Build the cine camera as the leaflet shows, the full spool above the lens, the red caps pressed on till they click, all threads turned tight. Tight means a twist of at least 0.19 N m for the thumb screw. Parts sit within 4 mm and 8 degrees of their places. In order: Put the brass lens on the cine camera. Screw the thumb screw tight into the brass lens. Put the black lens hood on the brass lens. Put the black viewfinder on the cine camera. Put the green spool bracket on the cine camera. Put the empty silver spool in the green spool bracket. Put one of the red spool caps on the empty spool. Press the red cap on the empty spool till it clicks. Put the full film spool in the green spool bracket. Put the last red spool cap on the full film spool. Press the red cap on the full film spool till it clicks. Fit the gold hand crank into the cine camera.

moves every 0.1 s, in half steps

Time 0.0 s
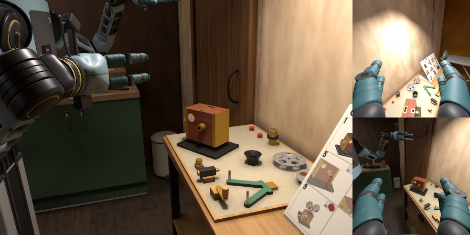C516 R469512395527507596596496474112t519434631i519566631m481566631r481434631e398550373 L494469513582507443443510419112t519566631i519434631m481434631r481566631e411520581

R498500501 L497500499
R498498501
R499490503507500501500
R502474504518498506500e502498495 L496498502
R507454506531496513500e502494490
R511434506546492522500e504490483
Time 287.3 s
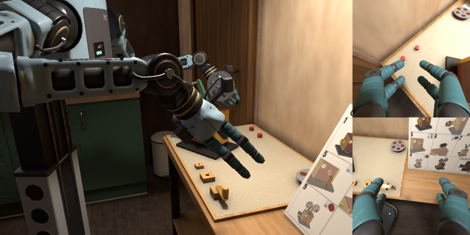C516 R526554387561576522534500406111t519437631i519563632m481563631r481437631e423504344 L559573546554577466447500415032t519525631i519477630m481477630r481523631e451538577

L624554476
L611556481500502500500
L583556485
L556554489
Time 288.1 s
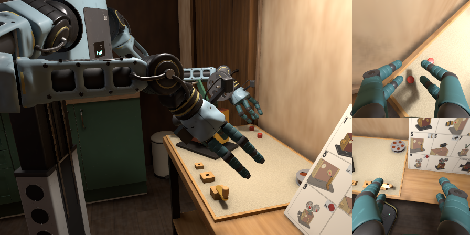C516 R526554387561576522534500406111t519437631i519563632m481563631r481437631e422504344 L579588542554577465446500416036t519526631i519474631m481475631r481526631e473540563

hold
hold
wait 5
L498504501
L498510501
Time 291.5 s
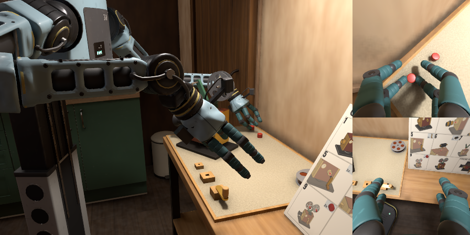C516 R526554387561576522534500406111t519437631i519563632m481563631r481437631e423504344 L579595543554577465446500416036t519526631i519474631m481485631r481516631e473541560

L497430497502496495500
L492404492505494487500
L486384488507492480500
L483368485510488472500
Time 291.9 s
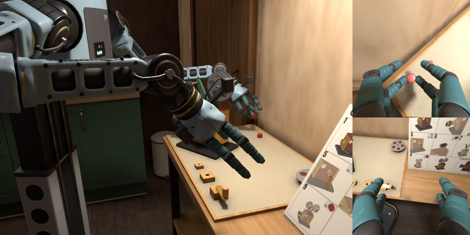C516 R526554387561576522534500406111t519437631i519563632m481563631r481437631e423504344 L578583542559574469449505414036t519526631i519474631m481485631r481516631e469541565

L480360483512486467500
L481356480512486462500
L481354480514486461500
L481352480513486460500
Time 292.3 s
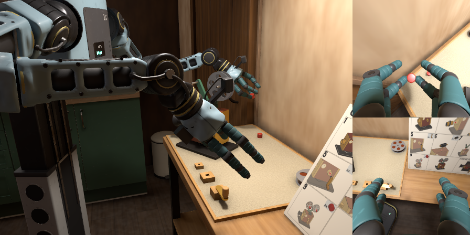C516 R526554387561576522534500406111t519437631i519563632m481563631r481437631e423504344 L576557539576562481459522411036t519526631i519474631m481485631r481516631e462541569

L481352480513484460500
L480352483513484460500
L480352483515484459500e507504491
L478356479516484461500e513504486
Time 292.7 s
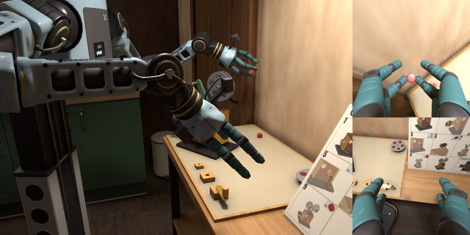C516 R526554387561576522534500406111t519437631i519563632m481563631r481437631e423504344 L573533536589545492473537411036t519526631i519474631m481485631r481516631e461543568

L472364470515482459500e517506480
L461382458515482459500
L445404443514482457500
L427434425516484456500
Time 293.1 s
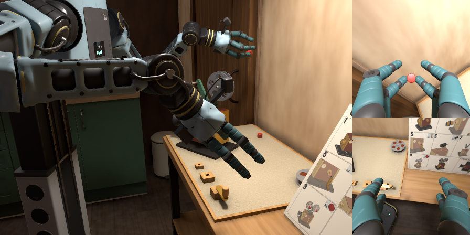C516 R526554387561576522534500406111t519437631i519563632m481563631r481437631e423504344 L567515529597524504492549413036t519526631i519474631m481485631r481516631e463544564

L412458409517484458500e467546438
L403480398515484459500e454548433
L398492393515484459500e449544430
L397500389513484460500e448540429
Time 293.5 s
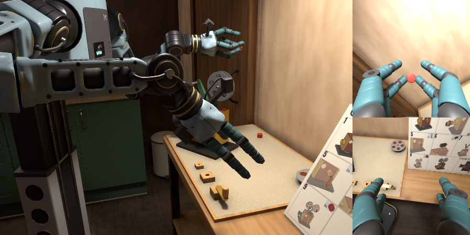C516 R526554387561576522534500406111t519437631i519563632m481563631r481437631e423504344 L554511516599504513509555417036t519526631i519474631m481485631r481516631e456552554

L397504389516484461500e451532431
L398510391516484461500e459524439
L402520396516484461500e466518449
L412544405515484459500e475512463
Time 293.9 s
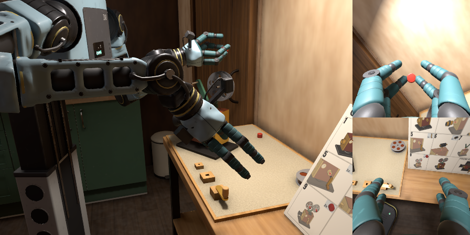C516 R526554386561576522534500406111t519437631i519563632m481563631r481437631e423504344 L537512497595479523531558425036t519526631i519474631m481485631r481516631e449556544

L423570415515486459500
L435600430517486458500
L447618442517486458500
L460626456517486463500
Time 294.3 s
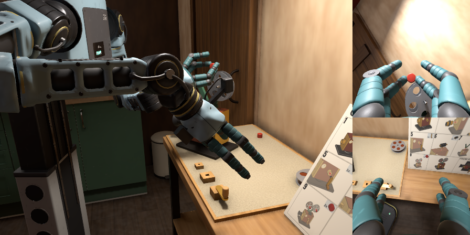C516 R526554387561576522534500406111t519437631i519563632m481563631r481437631e423504344 L527526486585456529550555433036t519526631i519474631m481485631r481516631e447557540

L472620470514488466500
L486598487511490474500
L499570503507494482500
L509542511504496490500
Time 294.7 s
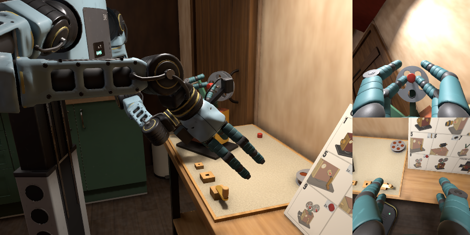C516 R526554386561576522534500406111t519437631i519563632m481563631r481437631e423504344 L524541483576443530562550439036t519526631i519474631m481485631r481516631e450558535

L513520516
L510506513
hold
hold
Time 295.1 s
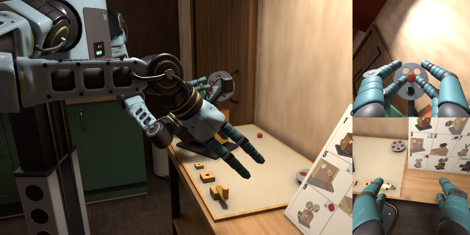C516 R526554387561576522534500406111t519437631i519563632m481563631r481437631e423504344 L526543485575441530563550440036t519526631i519474631m481485631r481516631e451557535

hold
L499500503
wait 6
L498500505
hold
hold
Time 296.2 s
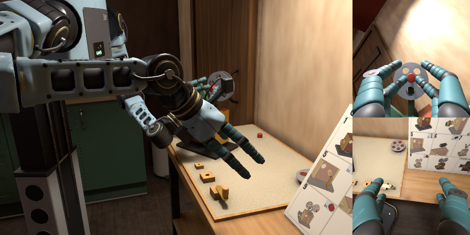C516 R526554387561576522534500406111t519437631i519563632m481563631r481437631e423504344 L526543485575442530563550440036t519526631i519474631m481485631r481516631e451557535

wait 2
L499498503
L500498504
L500498506500502500500
L501498508500504500500
L502498510498504501500
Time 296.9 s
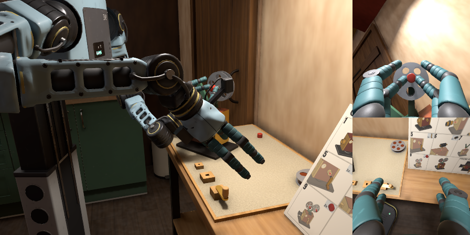C516 R526554386561576522534500406111t519437631i519563632m481563631r481437631e423504344 L527543485576442529562550440036t519526631i519474631m481485631r481516631e451557536

L503498512499506503500
L503498512
L503498512498506501500
L505498511
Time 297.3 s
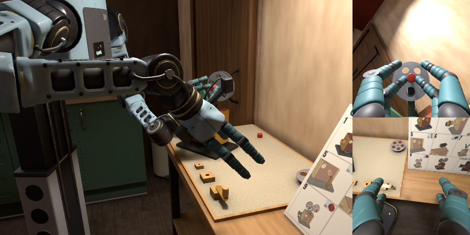C516 R526554387561576522534500406111t519437631i519563632m481563631r481437631e423504344 L527543487577443528560550438036t519526631i519474631m481485631r481516631e451557538

L505498513498504501500
L507498512
L508498514
L508498514498500501500
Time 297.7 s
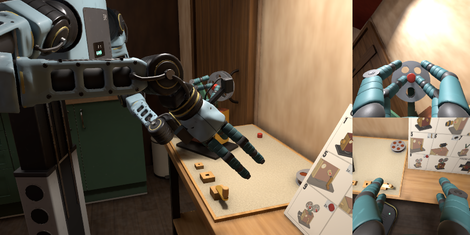C516 R526554387561576522534500406111t519437631i519563632m481563631r481437631e423504344 L529542488578443527558550436036t519526631i519474631m481485631r481516631e452557540

L508496514496500502500
L507496512497500503500
L507496512495500504500
L505496513
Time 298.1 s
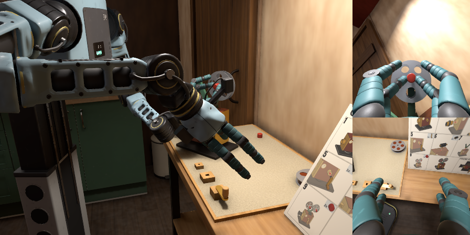C516 R526554386561576522534500406111t519437631i519563632m481563631r481437631e423504344 L530542490579445527558550436036t519526631i519474631m481485631r481516631e452557541

L505496511497500503500
hold
hold
L497500503499500498500
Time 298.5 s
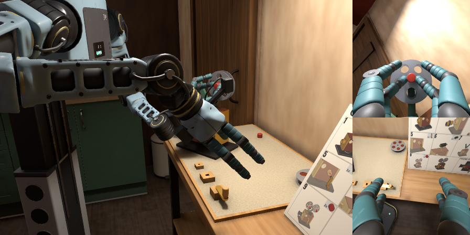C516 R526554386561576522534500406111t519437631i519563632m481563631r481437631e423504344 L531542491580446528557550435036t519526631i519474631m481485631r481516631e452556542

L496502502501500497500
L496502500503500497500
L495502498505500496500
L495502498
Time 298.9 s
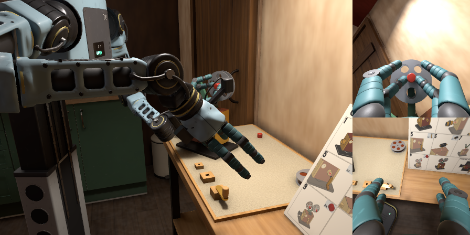C516 R526554387561576522534500406111t519437631i519563632m481563631r481437631e423504344 L531542491579445527558550435036t519526631i519474631m481485631r481516631e452556542

L496502500503500497500
hold
L498500501
hold
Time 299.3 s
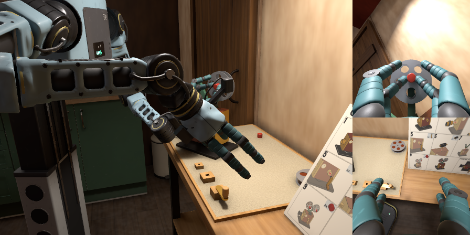C516 R526554387561576522534500406111t519437631i519563632m481563631r481437631e423504344 L530542490578443527558550436036t519526631i519474631m481485631r481516631e452556542

hold
hold
Lm500507498r500493498
Lm500501500r500501500
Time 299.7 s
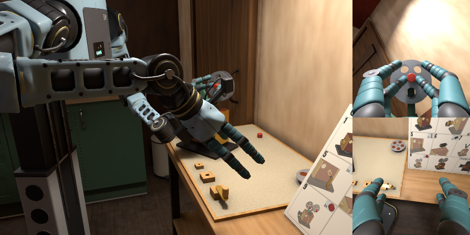C516 R526554387561576522534500406111t519437631i519563632m481563631r481437631e423504344 L531542490578443527558550436036t519526631i519474631m481485631r481516631e452556541

Lt500502500i500498500m500498500r500502500
Lm500497500r500503500
L493500499t500501500i500501500
L488500492t500499500i500501500
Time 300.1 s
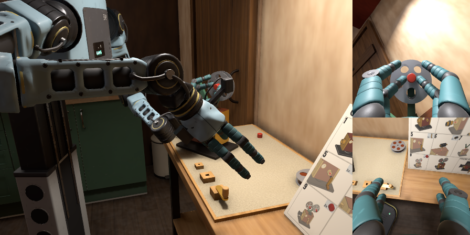C516 R526554387561576522534500406111t519437631i519563632m481563631r481437631e423504344 L530542490578443527558550436039t519528631i519473631m481482631r481519631e452556541

L478500483m500495500r500504500
L470498476m500492500r500507500
L466498471
L465498469
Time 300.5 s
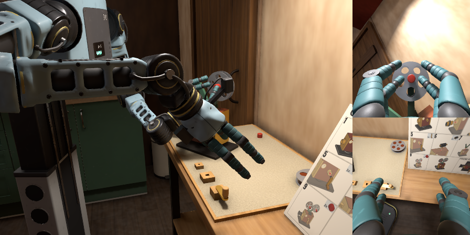C516 R526554387561576522534500406111t519437631i519563632m481563631r481437631e423504344 L527542487578443527558550436037t519527631i519474631m481476631r481524631e451557539

L469498474
L476498480
hold
hold
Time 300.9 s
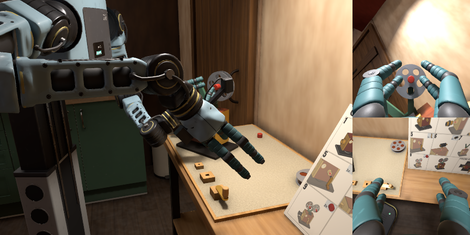C516 R526554386561576522534500406111t519437631i519563632m481563631r481437631e423504344 L523542483578443527558550436037t519527631i519474631m481474631r481526631e450558537

hold
hold
L498486505499498503500
L502466510496498506500
L505436517490496513500
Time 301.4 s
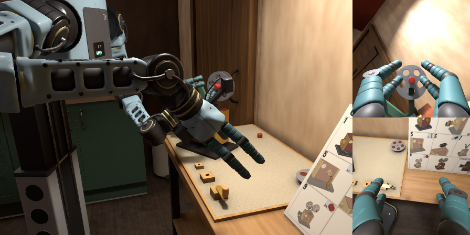C516 R526554387561576522534500406111t519437631i519563632m481563631r481437631e423504344 L523541483579445527558551436037t519527631i519474631m481474631r481526631e449558537

L510408524486496519500
L513384531482494525500
L518370538479492528500
L525376550478492531500
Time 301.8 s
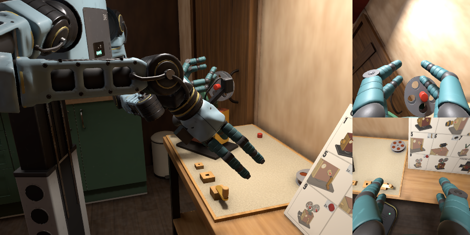C516 R526554387561576522534500406111t519437631i519563632m481563631r481437631e423504344 L525527486583455533554552434037t519527631i519474631m481474631r481526631e447558537

L534392566478492531500
L547422586478492531500
L557450604478492531500
L564472614476494532500
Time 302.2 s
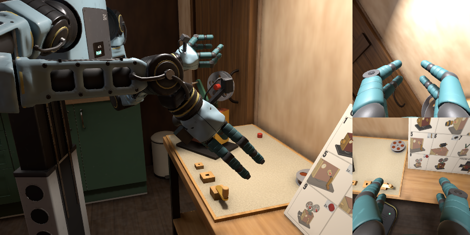C516 R526554386561576522534500406111t519437631i519563632m481563631r481437631e423504344 L533511499588478542547553429037t519527631i519474631m481474631r481526631e447558533

L564486616477500534500
L559494610478506535500
L553500599477514538500e519498509
L545506585478522540500
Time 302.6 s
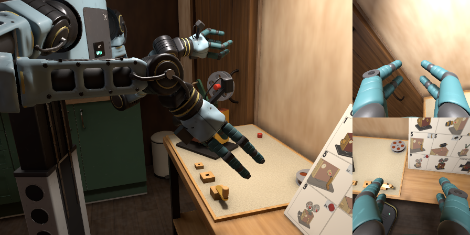C516 R526554387561576522534500406111t519437631i519563632m481563631r481437631e423504344 L542510514590497543538552424037t519527631i519474631m481474631r481526631e449558533

L538514575478528540500
L530530561479530542500
L523544549479530542500
L516560537477530542500
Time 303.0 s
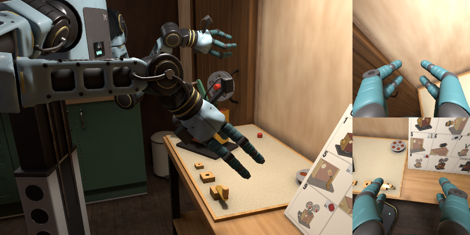C516 R526554387561576522534500406111t519437631i519563632m481563631r481437631e423504344 L549514526593525526512547413037t519527631i519474631m481474631r481526631e452557535

L512572528476530541500
L510580524476530541500e502498521
L509584522476530541500
L509586522477530542500
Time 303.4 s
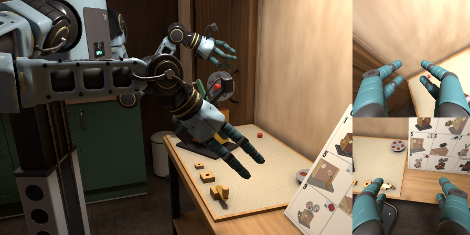C516 R526554387561576522534500406111t519437631i519563632m481563631r481437631e423504344 L551527530587548506487536407037t519527631i519474631m481474631r481526631e452557538

L509586520477530542500
L509586520479530542500
L509586520479530542500
L509580520480530539500
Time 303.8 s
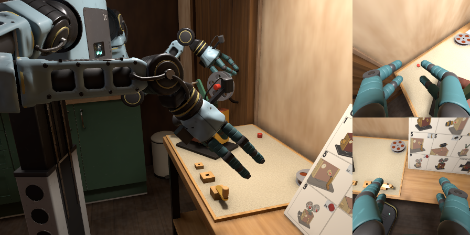C516 R526554387561576522534500406111t519437631i519563632m481563631r481437631e423504344 L553542532574566486465519408037t519527631i519474631m481474631r481526631e455556541

L508572518480526535500
L506556515483520527500
L502540510487514521500
L500522506
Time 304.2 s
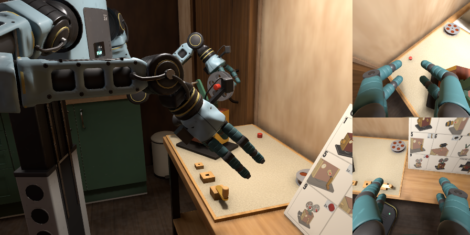C516 R526554387561576522534500406111t519437631i519563632m481563631r481437631e423504344 L554552535559575470452502412037t519527631i519474631m481474631r481526631e459554543

hold
L497504503
hold
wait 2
R500498500500502496500
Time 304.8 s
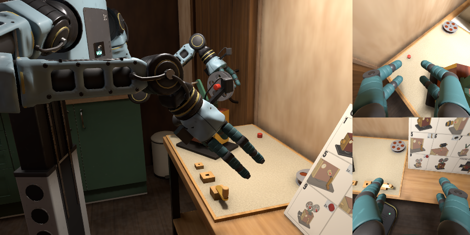C516 R526554387561576522534500406111t519437631i519563632m481563631r481437631e423504344 L554554535556576468451500413037t519527631i519474631m481474631r481526631e460554544

R503498501502504488500
R506500500504510479500
R511500500507514471500
R515500500510516461500
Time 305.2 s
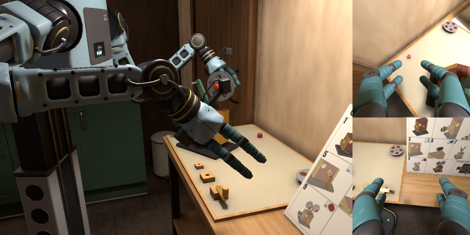C516 R527554386568570521530499405111t519437631i519563632m481563631r481437631e419509346 L554554535556576468451500413037t519527631i519474631m481474631r481526631e460554544

R517500499512518456500
R520502500511520454500
R520502500510522457500
R522500501508522468500
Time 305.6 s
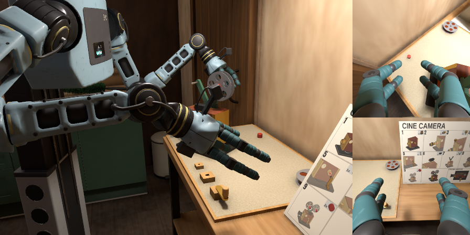C516 R531554386585551516519499402111t519437631i519563632m481563631r481437631e412523354 L554554535556576468451500413037t519527631i519474631m481474631r481526631e460554544

R522500501505522485500
R525498502503522507500
R527498502502522525500e564526501
R529496501501522539500e589508484 L500500500500502500500
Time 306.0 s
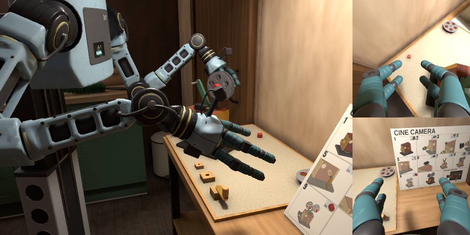C516 R536554386587549507507501400111t519437631i519563632m481563631r481437631e415534360 L554554535556576468451500413037t519527631i519474631m481474631r481526631e460554544

R528494499500520546500e604498480
R525494498498520546500e607498487
R521494498499518544500
R514494498500514535500 L496498502
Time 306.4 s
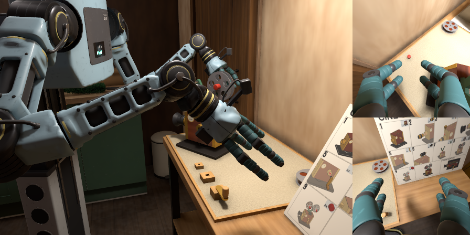C516 R540554385573569498496501400111t519437631i519563632m481563631r481437631e431534358 L554554535556577468450500413037t519527631i519474631m481474631r481526631e460554544

R509494501500510526500
R504496500
hold
hold
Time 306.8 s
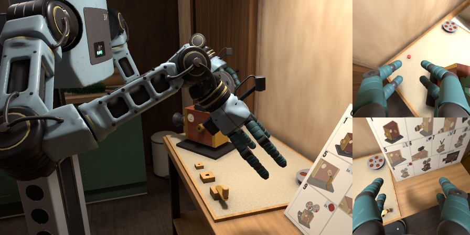C516 R541554385564576495491500400111t519437631i519563632m481563631r481437631e439534359 L554554535556576468450500413037t519527631i519474631m481474631r481526631e460554544

hold
hold
B500499503
B500497512
B500494525
